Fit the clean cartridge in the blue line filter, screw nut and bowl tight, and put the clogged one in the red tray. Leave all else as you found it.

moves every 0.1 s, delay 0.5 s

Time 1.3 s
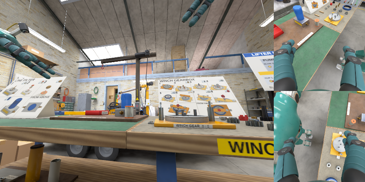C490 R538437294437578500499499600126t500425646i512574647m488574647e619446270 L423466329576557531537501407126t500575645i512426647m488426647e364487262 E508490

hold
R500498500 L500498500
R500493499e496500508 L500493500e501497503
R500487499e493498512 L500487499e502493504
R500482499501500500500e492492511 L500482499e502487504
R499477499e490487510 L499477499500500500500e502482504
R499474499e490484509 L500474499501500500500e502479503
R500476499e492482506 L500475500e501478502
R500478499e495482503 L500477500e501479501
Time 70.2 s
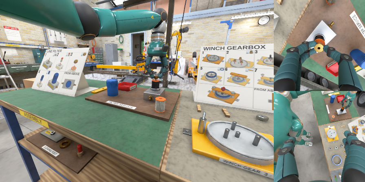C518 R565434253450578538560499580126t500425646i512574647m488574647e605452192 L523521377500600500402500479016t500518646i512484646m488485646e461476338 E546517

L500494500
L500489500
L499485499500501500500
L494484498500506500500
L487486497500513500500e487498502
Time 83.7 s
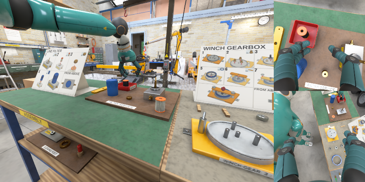C518 R565434253450578538560499580126t500425646i512574647m488574647e605452192 L494524395518586548593500464049t500534646i512467646m488467646e416470334 E546517

L522503457500509500500
L521504459500508500500
L520506461500508499500
L519506463500509499500
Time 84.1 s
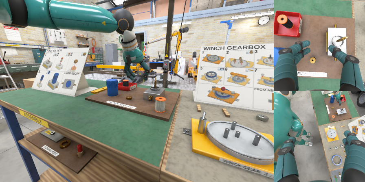C518 R564434253450578538560499580126t500425646i512574647m488574647e605452192 L503523378524586545589500454049t500534646i512467646m488467646e416468334 E546517

L517506467500508500500
L514505472500506500500
L510503480500504500500
L506502488500503500500
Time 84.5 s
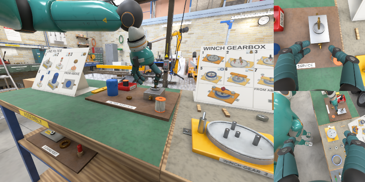C518 R565434253450578538560499580126t500425646i512574647m488574647e605452192 L512525359529586543582501443049t500534646i512467646m488467646e420471335 E546517

L503501495
hold
hold
L500500500
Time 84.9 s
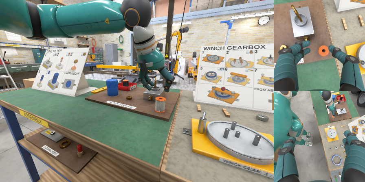C518 R565434253450578538560499580126t500425646i512574647m488574647e605452192 L519527344535585539575500434050t500534646i512467646m488467646e426476337 E546517

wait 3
L500502499
L500504498t500499500
L501508497i500501500
L501512497i500500501
L500517498t500496499i500502500m500503500
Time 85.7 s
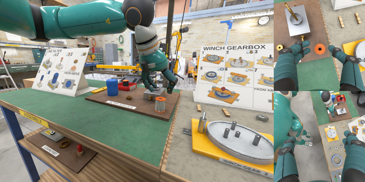C518 R565434253450578538560499580126t500425646i512574647m488574647e605452192 L521527341536585539573500432050t500534646i512467646m488467646e428477337 E546517

L500520499t500499500i500502500m500502500
L500519499t500497500i500503500m500503500
L500516500t500501500i500501500m500501500
L500511500e500502500
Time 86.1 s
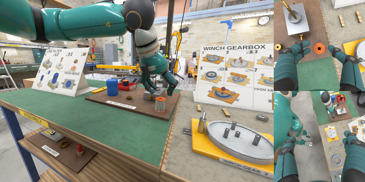C518 R565434253450578538560499580126t500425646i512574647m488574647e605452192 L521530340536585538573500432049t500533646i512467646m488467646e428478337 E546517

L500507500t500496500i500504500m500504500
Lt500488500i500512500m500512500
L499502500
Lt500498500i500502500m500502500
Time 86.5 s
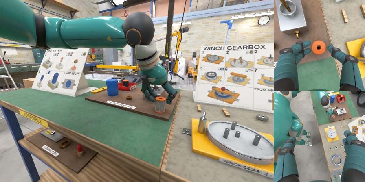C518 R565434253450578538560499580126t500425646i512574647m488574647e605452192 L521537340536585538573500432044t500531645i512470646m488470647e428482337 E546517

Lt500496498i500503498m500503498
Lt500492497i500505498m500505498
hold
Lt500491498i500506499m500507499
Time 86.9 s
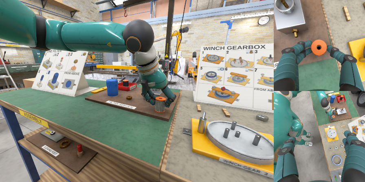C518 R564434253450578538560499580126t500425646i512574647m488574647e605452192 L521540340536585539573500432033t500525646i512475647m488475647e428483337 E546517

hold
L500499500
L500496500i500507498m500507498
L500491500
L501482501
L501473503
L501465508500499500500
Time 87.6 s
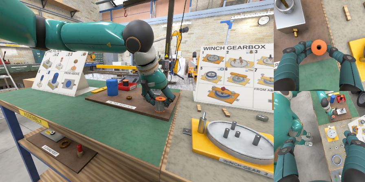C518 R565434253450578538560499580126t500425646i512574647m488574647e605452192 L521540340536585538573500432032t500525645i512476646m488476647e428483337 E546517

L500461514500498500500
L501461523500497500500
L501464531500496500500
L501471538500495500500
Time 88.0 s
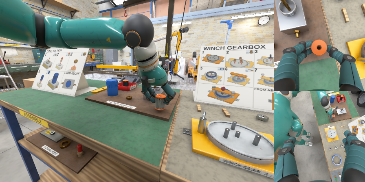C517 R564434251450578538560499580126t500425646i512574647m488574647e605452191 L521536338536585539573500432032t500525646i512476646m488476647e428481336 E546517

L502478541500495500500
L502488542500495500500
L502494540500495500500
L501500533500496500500
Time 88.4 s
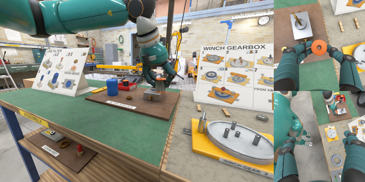C518 R564434253450578538560499580126t500425646i512574647m488574647e605452192 L522521346535585540575500434032t500525646i512476646m488476647e428473337 E546517

L501502526501497499500
L501503517501497499500
L500502510
hold
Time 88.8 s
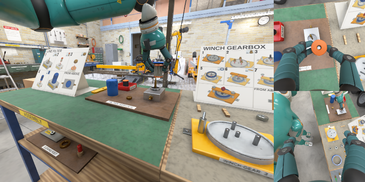C518 R565434253450578538560499580126t500425646i512574647m488574647e605452192 L522511361532585542579500439032t500525646i512476646m488476647e430470338 E546517

hold
hold
hold
hold
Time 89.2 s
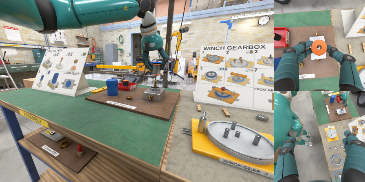C518 R564434253450578538560499580126t500425646i512574647m488574647e605452192 L523511375530585543583500444032t500525646i512476646m488476647e432471338 E546517

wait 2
L500501501
L500502501
L500504501
L501505501
L501508501
L500510500
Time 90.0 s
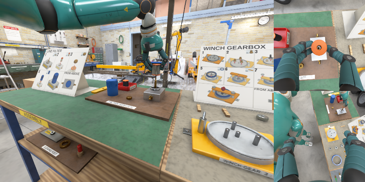C518 R565434253450578538560499580126t500425646i512574647m488574647e605452192 L523512376530585544583500444032t500525646i512476646m488476647e432471338 E546517

L499514500
L500516500
L500519500
L500520500
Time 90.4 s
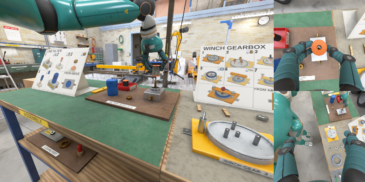C518 R565434253450578538560499580126t500425646i512574647m488574647e605452192 L523513376530585544583500444032t500525646i512476646m488476647e432472338 E546517

L500520500
L500518501
L500515500
L500510500
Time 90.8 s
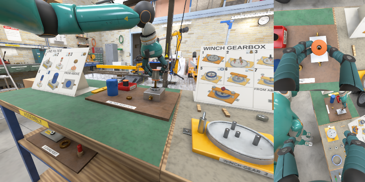C518 R564434253450578538560499580126t500425646i512574647m488574647e605452192 L523519376530585544583500444032t500525646i512476646m488476647e432474338 E546517

L500507500
L500504501
hold
Lt500491497i500505499
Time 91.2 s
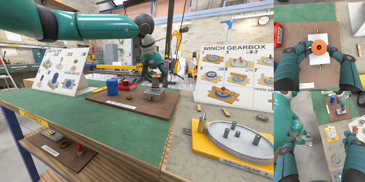C518 R565434253450578538560499580126t500425646i512574647m488574647e605452192 L523526376530585544583500444032t500525646i512476646m488476646e432478338 E546517

hold
hold
Lt500495499i500503500m500503500
Lt500500501i500501500m500501500
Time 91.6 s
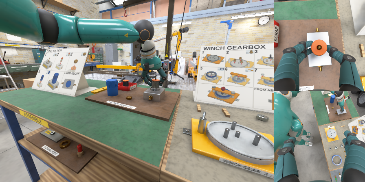C518 R565434253450578538560499580126t500425646i512574647m488574647e605452192 L523530376530585544583500444032t500525646i512476646m488476646e432479338 E546517

Lt500502500i500499500m500499500
Lt500503500i500497500m500497500
L501496500t500503500i500496500m500496500
L500490500t500499500i500500499m500500499
L499482499499498499500t500505500i500494500m500494500
L496477499497495498500t500503500i500496500m500496500
L491477498493487495500t500505499i500495500m500495500
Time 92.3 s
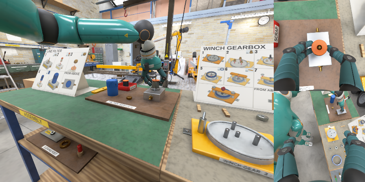C517 R565434253450578538560499580126t500425646i512574647m488574647e605452192 L523530377530585544583500444035t500527646i512475647m488475647e432479338 E546517

L486481497489478492500t500502499i500498500m500498500
L480489495485468489500t500501500e489490498
L475495494482461487500
L472498494481456486500t500499500
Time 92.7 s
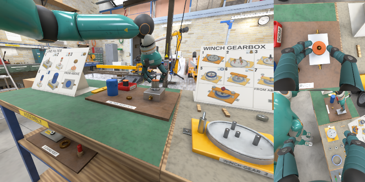C518 R564434253450578538560499580126t500425646i512574647m488574647e605452192 L523525376530585544584498446041t500530646i512472646m488472646e432478338 E546517

L471500494481454487500
L471500494482453489500i500501500m500501500
L472500494483452490500
L473500494484452491500t500496500i500503500m500503500
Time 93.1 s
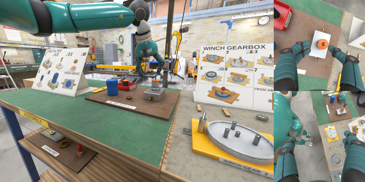C518 R565434253450578538560499580126t500425646i512574647m488574647e605452192 L516518375525589538596480483047t500533645i512469646m488469647e428473338 E546517

L474502495485451492500t500500501i500500501m500501500
L478506496486451493500t500497500i500503500m500503500
L484511497486451494500t500499500i500501500m500501500
L491516499487450496500t500499500
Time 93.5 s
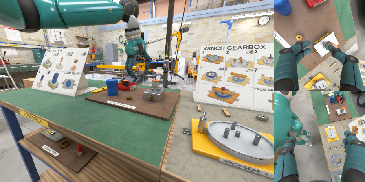C517 R564434251450578538560499580126t500425646i512574647m488574647e605452191 L503518371519594529579468553046t500532645i512469646m488469647e421471334 E546517

L496520500488449497500
L499523501489449499500
L500524501490450500500i500501500
L501523501491455501500
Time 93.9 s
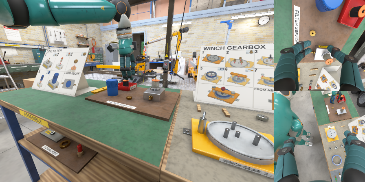C517 R564434253450578538560499580126t500425646i512574647m488574647e605452192 L493520370512597519519479596042t500530646i512471647m488471647e415469334 E546517

L501519501493461502500
L501513500496471502500
L500508500498482501500
L500504500499492500500
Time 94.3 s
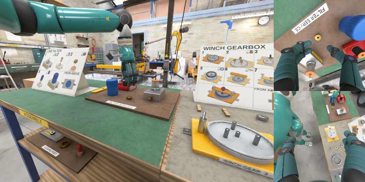C517 R564434251450578538560499580126t500425646i512574647m488574647e605452191 L490528368505600508447496585041t500530646i512471647m488471647e418473333 E546517

hold
hold
L500500500500500500500
hold
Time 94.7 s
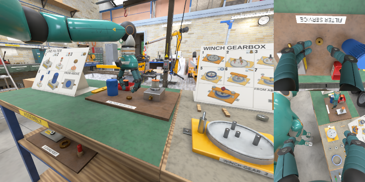C517 R564434251450578538560499580126t500425646i512574647m488574647e605452191 L491535368500600501414500550041t500530646i512472647m488471647e423479335 E546517

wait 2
L500502500t500499500m500501500
L499505499m500501500
L499509499t500495499i500503500m500503500
L499511499t500497500m500503500
L500514499t500494498i500504499m500504499
L500514499t500499500i500502500m500502500
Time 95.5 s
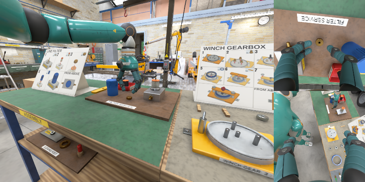C517 R564434251450578538560499580126t500425646i512574647m488574647e605452191 L491536368500600500410500544041t500530646i512472647m488471647e423479335 E546517

L500510500i500501500
L500506500t500498501i500503501m500503501
L500503500t500490500i500510500m500511500
Lt500495499i500504499m500504499
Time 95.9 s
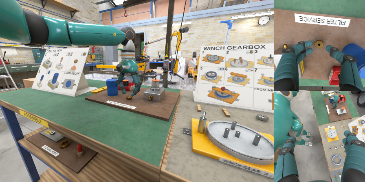C517 R564434251450578538560499580126t500425646i512574647m488574647e605452191 L490540368500600500410500544035t500526645i512474647m488474646e423481334 E546517

Lt500498500i500503500m500503500
Lt500498499i500502499m500502499
L500500500t500490497i500508498m500508498
Lt500489496i500509497m500509497
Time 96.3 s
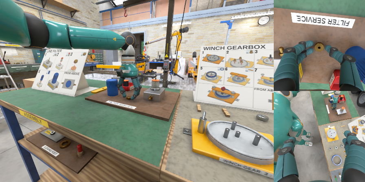C517 R564434251450578538560499580126t500425646i512574647m488574647e605452191 L490544367500600500410500544030t500524645i512477647m488477647e423482334 E546517

L500499500500499500500t500488496i500509497m500511497
L500495500500498500500t500486495i500510497m500512496
L500488500500496500500t500485494i500511496m500512496
L500478500500493500500
L501469500500490500500t500494498i500507499m500506499
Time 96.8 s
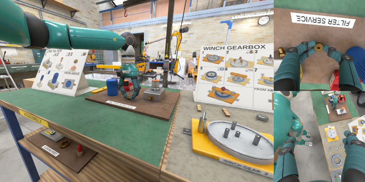C517 R564434251450578538560499580126t500425646i512574647m488574647e605452191 L490544367500600500410500544019t500518645i512483646m488481646e423483334 E546517

L504461500500488500500t500511506i500493504m500493504
L504466500500489500500
L503482501500494500500m500493503
hold
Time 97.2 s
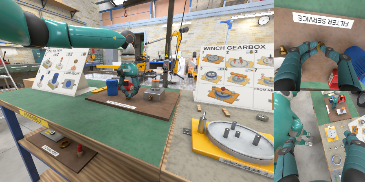C517 R564434251450578538560499580126t500425646i512574647m488574647e605452191 L490542367500600500409500541000t500507641i512491644m488490644e423482334 E546517

hold
L500500500
L500500500t500501500i500499500m500499500
L500502500
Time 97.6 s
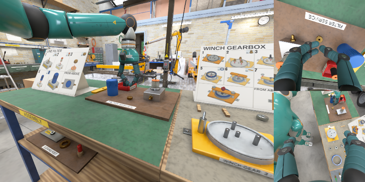C517 R564434251450578538560499580126t500425646i512574647m488574647e605452191 L491529368500600500404500528000t500508642i512491645m488491645e424476335 E546517

L500504500t500502500i500497500m500498500
L500507500t500502500i500498500m500498500
L500509500t500504500i500496500m500496500
L500512500
L499513499t500505500i500495500m500495500
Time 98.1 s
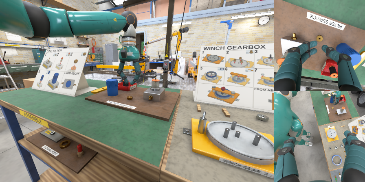C517 R564434251450578538560499580126t500425646i512574647m488574647e605452191 L492527368500600500403500525012t500515645i512486646m488486647e425476335 E546517

L499514499
L500514500t500505500i500495500m500495500
L500515500
L499515500t500503500i500496500m500496500
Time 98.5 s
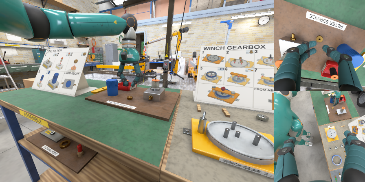C517 R564434251450578538560499580126t500425646i512574647m488574647e605452191 L492529368500600500403500525017t500518645i512484646m488484647e424477335 E546517

L500515500t500502500
L500514500
L500513500
L500511501
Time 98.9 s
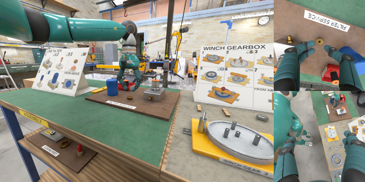C517 R564434251450578538560499580126t500425646i512574647m488574647e605452191 L492534368500600500403500525025t500522645i512479646m488480647e424479335 E546517

L500508500
L500504500t500494500i500506500m500506500
L500502500t500488500i500512500m500512500
Lt500488500i500512500m500512500
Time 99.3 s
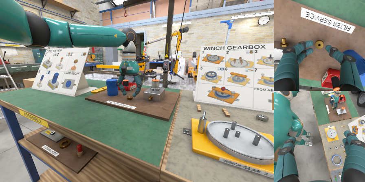C517 R564434251450578538560499580126t500425646i512574647m488574647e605452191 L491541368500600500403500525033t500525645i512475647m488476647e424482335 E546517

Lt500496499i500503499m500503499
Lt500490495i500507496m500506497
Lt500482490i500514493m500512494
Lt500480490i500516493m500514494
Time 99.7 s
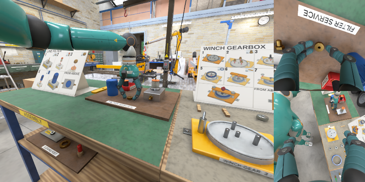C517 R564434251450578538560499580126t500425646i512574647m488574647e605452191 L491545368500600500403500525034t500526646i512475647m488475647e424483334 E546517

R500500500 Lt500486494i500514496m500511496
hold
L500498500
L500493500500498500500i500514495
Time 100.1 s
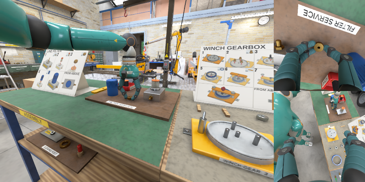C517 R565434253450578538560499580126t500425646i512574647m488574647e605452192 L492545369500600500403500525020t500519646i512481647m488483647e424483336 E546517

L500486500500497500500
L500476500500495500500
L501466500500492500500
L503459500500490500500
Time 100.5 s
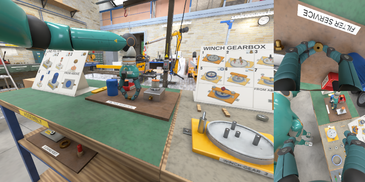C517 R564434251450578538560499580126t500425646i512574647m488574647e605452191 L491545368500600500403500525017t500516644i512482647m488484646e424484334 E546517

L507458501500490500500
L517461504500490500500
L527467507499489500500
L536476509499489500500
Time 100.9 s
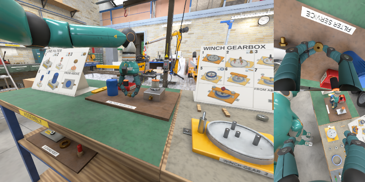C517 R564434251450578538560499580126t500425646i512574647m488574647e605452191 L491541368500600500402500522017t500516644i512482647m488484646e424481335 E546517

L540485510500489500500
L539494509500490500500
L536499509500490500500i500515494
L531503508500491500500t500484493i500517493m500513495
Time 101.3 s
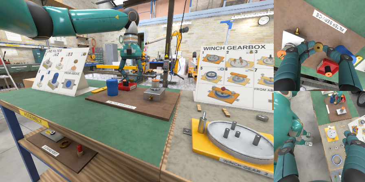C518 R564434253450578538560499580126t500425646i512574647m488574647e605452192 L495522370500600501400500506017t500516644i512482647m488484646e428475338 E546517

L525504506501492500500t500481492i500519493m500515495
L517503504501494500500t500480491i500519492m500515494
L510502503t500486495i500514495m500510497
hold
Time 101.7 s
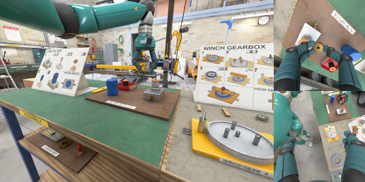C517 R564434251450578538560499580126t500425646i512574647m488574647e605452191 L511515373500600500401500490017t500516644i512482647m488484646e447474338 E546517

L501500500
hold
L500500500
hold
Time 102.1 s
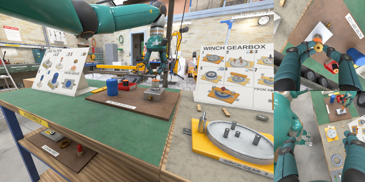C517 R564434251450578538560499580126t500425646i512574647m488574647e605452191 L522516375500600500402500478016t500517644i512482646m488484646e460474337 E546517

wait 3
L499501502
L498502503500499500500
L498503502
L498504501
L499505501
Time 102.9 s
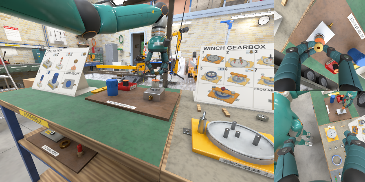C517 R564434251450578538560499580126t500425646i512574647m488574647e605452191 L523516376500600500402500478017t500517645i512482646m488484646e461474337 E546517

L500506501
L501506500
L501506500
L500506500
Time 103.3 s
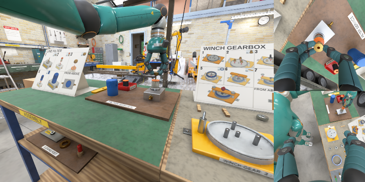C517 R564434251450578538560499580126t500425646i512574647m488574647e605452191 L522517376500600500403500477017t500517645i512482646m488484646e461474337 E546517

L499505500
L499504500
L500502501
L500501501i500515494
